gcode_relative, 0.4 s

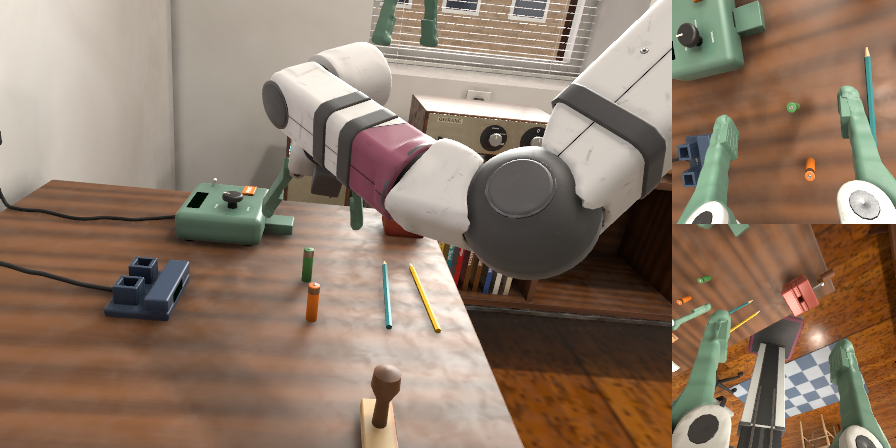R 524 59 1071, 0 0 -100, 0 -100 0, 100. L 469 277 860, 44 -27 -86, -65 -76 -9, 100. Camera 26 713 1111, 62 -68 -39, -70 -70 10

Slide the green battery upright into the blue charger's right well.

T2 G91 G1 X7.0 Y-4.9 Z-14.0 A-4.4 B2.0 C8.7 S100.0
